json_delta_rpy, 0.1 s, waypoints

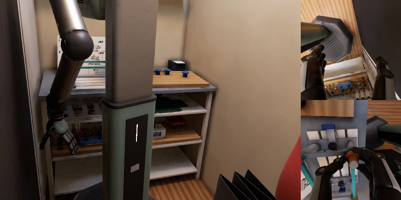R 371 -230 964, -5 2 -100, -94 34 5, 28, tips 0 -19 144, 23 12 144, 0 27 147, -23 10 144. L 75 251 670, 0 2 -100, 66 75 1, 126, tips 0 76 145, 23 -74 147, 0 -74 147, -23 -74 147. Base. Camera -929 575 1301, 71 -61 -35, -63 -78 6

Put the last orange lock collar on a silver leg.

{"right": {"position": {"x": -0.5, "y": -0.3, "z": -5.7}, "rotation": {"roll": -0.3, "pitch": 0.1, "yaw": 0.0}, "grip": 0.11, "thumb": {"thumb_x": 0.0, "thumb_y": 14.0, "thumb_z": -5.0}, "index": {"index_x": 0.0, "index_y": -1.8, "index_z": -1.2}, "middle": {"middle_x": 0.0, "middle_y": -26.0, "middle_z": -9.0}, "ring": {"ring_x": 0.0, "ring_y": 1.0, "ring_z": 1.0}}, "left": {"position": {"x": 0.1, "y": 0.4, "z": -0.2}, "rotation": {"roll": -0.1, "pitch": -0.1, "yaw": -0.4}}, "base": {"forward": 0.3, "left": -0.5, "turn_left": 0.1}}
